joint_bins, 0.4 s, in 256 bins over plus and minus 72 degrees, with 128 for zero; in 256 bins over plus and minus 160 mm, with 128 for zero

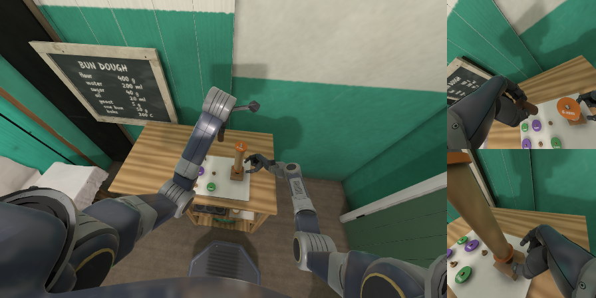R joints 9 21 -10 49 68 -51 -30, 540 -54 104, -14 72 -68, 98 18 0, 27, tips 15 18 124, 15 76 125, 6 43 74, -10 40 66, -21 39 59. L joints -13 39 -13 96 -15 -103 32, 541 79 374, 0 0 -100, -97 -25 0, 18, tips 15 -28 124, 22 -60 126, 4 -63 126, -12 -54 122, -27 -56 109. Torso joints 769. Base. Head 8 54. Camera 107 10 840, 58 8 -81, 14 -99 0

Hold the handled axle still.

119 129 129 117 138 137 120 72 128 128 128 128 128 128 128 128 128 128 128 128 128 128 128 109 141 124 113 119 118 151 10 128 128 128 128 128 128 128 128 128 128 128 128 128 128 128 128 128 128 128 128 128
